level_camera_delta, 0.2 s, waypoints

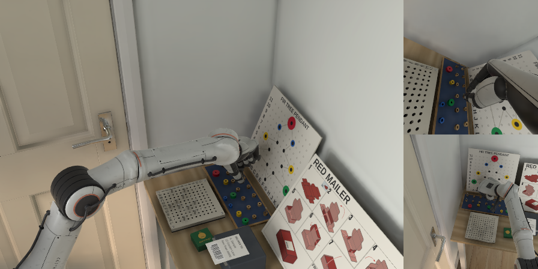R 105 1099 1199, 26 97 5, 15 -9 99, 0, tips 21 55 176, 23 77 178, 9 62 93, -14 58 83, -30 58 75. Base. Camera 1169, -1 61 79, 100 2 0

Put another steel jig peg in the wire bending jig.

R458499488500513500500t501506498i501495499m500501499r499501499l501500500 B500500500
